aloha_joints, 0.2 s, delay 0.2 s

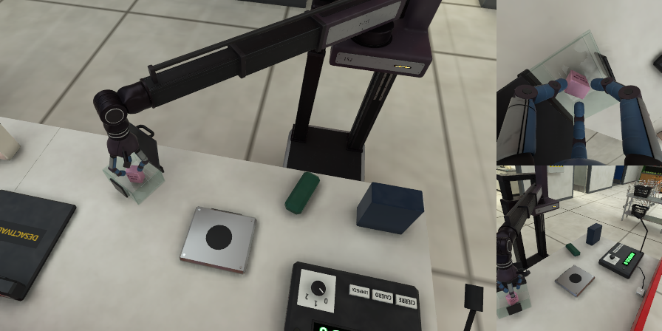R joints 47 260 249 1 -85 39, 721 -704 99, 8 -5 -100, 7 -100 6, 42, tips 0 -29 146, 25 15 146, -25 15 146. Torso joints 764. Camera 1215 -217 952, -56 -12 -82, -21 98 0
[0.814, 0.260, 0.249, 0.020, -1.476, 0.683, 0.30, 0.000, -0.029, 0.146, 0.025, 0.015, 0.146, -0.025, 0.015, 0.146, 0.764]

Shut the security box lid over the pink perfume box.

[0.771, 0.228, 0.217, 0.055, -1.108, 0.743, 0.21, 0.000, -0.023, 0.146, 0.019, 0.011, 0.146, -0.019, 0.011, 0.146, 0.764]
